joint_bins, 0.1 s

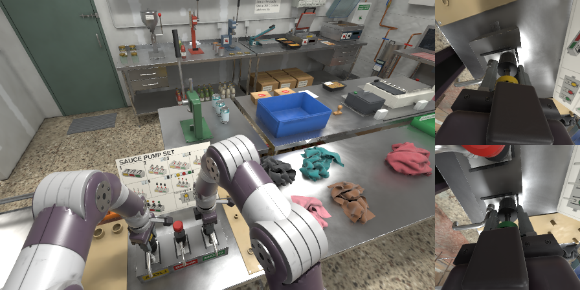R joints -14 29 35 94 -1 23 -77, 417 -101 952, -1 -1 -100, 100 3 -1, 41. L joints -11 24 42 91 1 23 77, 413 118 951, -1 0 -100, 92 -40 -1, 41. Torso joints 810. Base. Camera 24 -24 1696, 73 -21 -65, -28 -96 0

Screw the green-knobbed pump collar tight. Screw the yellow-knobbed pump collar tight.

128 128 128 127 129 128 172 84 128 128 128 128 129 127 82 90 128 128 128 128
